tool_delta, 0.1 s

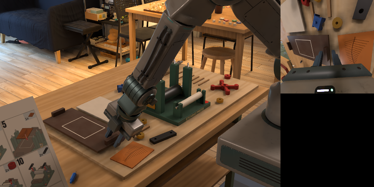R -89 574 912, -37 87 33, 64 50 -58, 30. Base. Camera 615, -1 42 91, 100 2 0

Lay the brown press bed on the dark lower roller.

R500500508500500500500 B500500500
